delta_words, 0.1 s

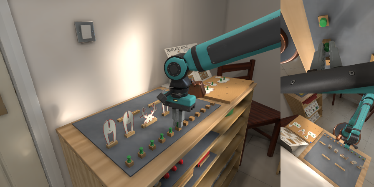R 126 342 551, 0 100 0, -75 0 66, 11. Base. Camera 377, -2 35 94, 100 6 0

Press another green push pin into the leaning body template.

R right 1 up 24 away 2 close 11 B500500500
